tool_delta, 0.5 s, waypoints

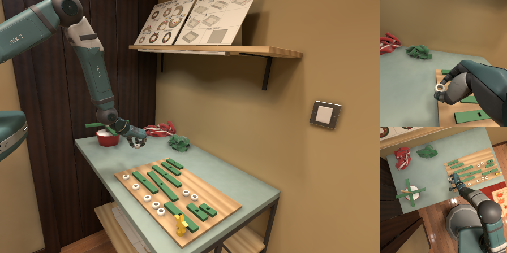R -218 399 902, -12 88 45, 97 0 25, 11, tips 15 28 124, 15 64 125, 6 44 66. Base. Camera 520, 2 30 95, 100 -8 0

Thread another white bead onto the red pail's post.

R619455466509501481489t501510497i501490497m500501497
